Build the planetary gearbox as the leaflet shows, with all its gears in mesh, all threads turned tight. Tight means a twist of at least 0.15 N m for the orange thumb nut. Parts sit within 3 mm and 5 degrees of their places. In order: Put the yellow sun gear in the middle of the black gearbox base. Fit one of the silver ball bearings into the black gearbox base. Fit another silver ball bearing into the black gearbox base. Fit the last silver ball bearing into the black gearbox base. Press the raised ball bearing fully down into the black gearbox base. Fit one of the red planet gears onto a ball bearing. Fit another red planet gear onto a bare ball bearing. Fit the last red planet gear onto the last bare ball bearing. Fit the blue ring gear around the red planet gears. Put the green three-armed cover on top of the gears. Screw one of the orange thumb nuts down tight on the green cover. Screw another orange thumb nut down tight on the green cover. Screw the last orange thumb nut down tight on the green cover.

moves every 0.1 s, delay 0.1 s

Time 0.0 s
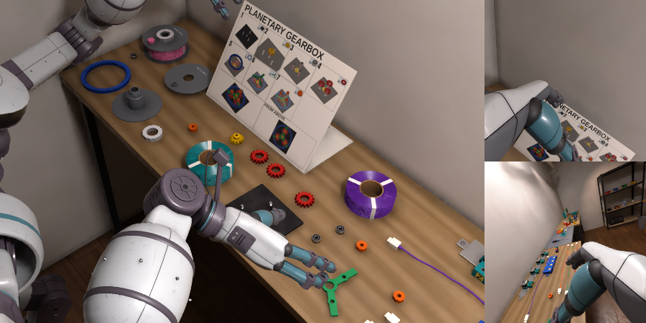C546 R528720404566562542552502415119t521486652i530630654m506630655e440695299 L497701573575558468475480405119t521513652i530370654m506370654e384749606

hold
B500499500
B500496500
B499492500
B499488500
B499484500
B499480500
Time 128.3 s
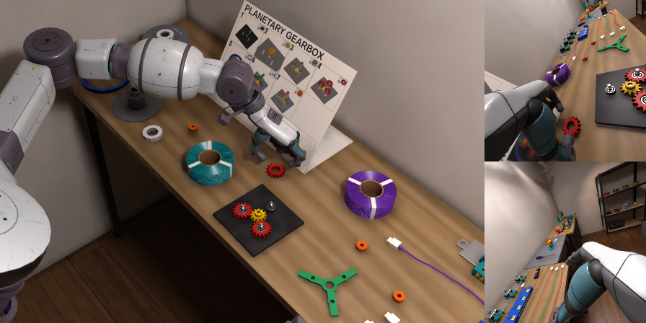C546 R555720328566562542553502415119t521486652i530630654m506630655e467695222 L525781511502600500406502533035t523480639i523404641m509446593e388717537

L499504500
hold
L500501500
hold
hold
hold
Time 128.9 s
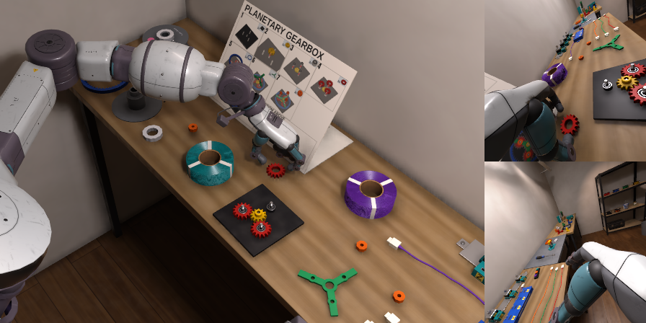C546 R555720328566562542553502415119t521486652i530630654m506630655e467696222 L525783511502600499407503536035t523480639i523404641m509446593e389718537

L500501500501500500500
L500503499501501500500
L500504499
L500505500
L500506500
L500506500
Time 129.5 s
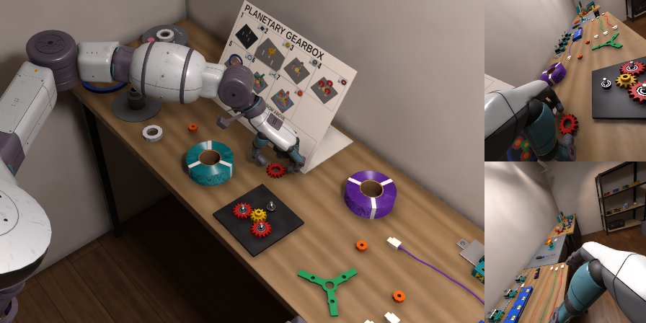C546 R555720328566562542553502415119t521486652i530630654m506630655e467696222 L525785511502600500407502536035t523480639i523404641m509446593e389718537

L500505500
L500504500
L500504500
L500504500
L500503500
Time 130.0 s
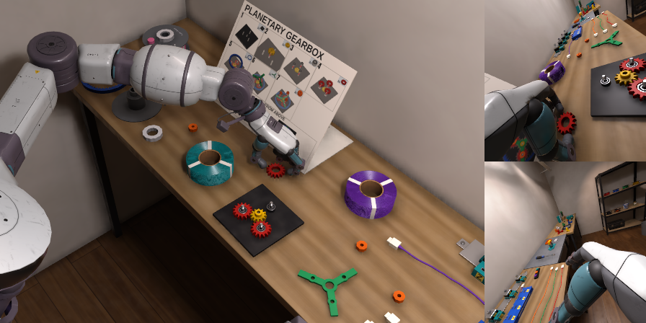C546 R555720328566562542553502415119t521486652i530630654m506630655e467696222 L526787511502600500407502536035t523480639i523404641m509446593e389719537

hold
L500500500
hold
hold
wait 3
L500503500t501497495i501503495
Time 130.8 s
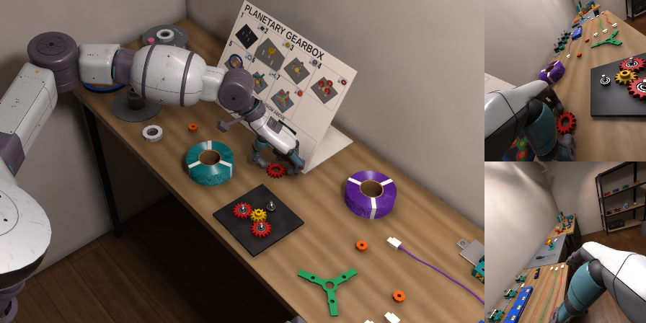C546 R555720328566562542553502415119t521486652i530630654m506630655e467696222 L525787511502600500407502536035t523480639i523404641m509446593e389719537

L500505500t500497500i500503500m500500499
L500505500t501495499i501505499m500500497
L501504500t501493499i501507499m500501496
Lt501493498i501507497m500500496
Lm500500496
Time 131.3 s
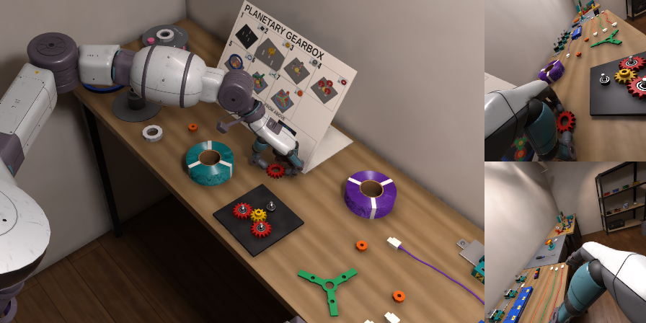C546 R555719328566562542553502415119t521486652i530630654m506630655e467696222 L525788511502600500407502536026t523475636i524410638m509446590e389720537

Lm500500496
L500498500t500495499m500500496
L500489500m500500496
L499477495500503500500i500503498m500500496
L497469484500508500500m500500496
